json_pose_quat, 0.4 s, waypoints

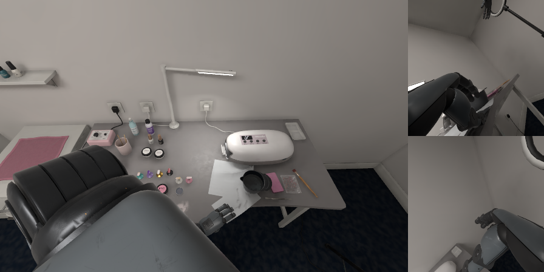R 592 -320 1332, 33 78 -53, 93 -36 5, 96, tips 17 -13 122, 29 106 124, 6 107 125, -18 107 121. L 348 130 778, 77 -19 -61, -59 14 -79, 35, tips 17 -22 123, 26 -72 125, 6 -73 125, -15 -71 121. Camera 107 53 1603, 47 45 -76, 69 -73 0
{"right": {"position": [0.592, -0.320, 1.332], "rotation": [0.258, -0.715, -0.503, -0.413], "gripper": 0.096, "thumb": [0.017, -0.013, 0.122], "index": [0.029, 0.106, 0.124], "middle": [0.006, 0.107, 0.125], "ring": [-0.018, 0.107, 0.121]}, "left": {"position": [0.348, 0.130, 0.778], "rotation": [0.274, -0.556, 0.703, -0.348], "gripper": 0.035, "thumb": [0.017, -0.022, 0.123], "index": [0.026, -0.072, 0.125], "middle": [0.006, -0.073, 0.125], "ring": [-0.015, -0.071, 0.121]}}

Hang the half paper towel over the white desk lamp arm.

{"left": {"position": [0.356, 0.161, 0.782], "rotation": [0.274, -0.556, 0.703, -0.349], "gripper": 0.025, "thumb": [0.017, -0.027, 0.123], "index": [0.026, -0.066, 0.125], "middle": [0.006, -0.068, 0.124], "ring": [-0.015, -0.065, 0.121]}}
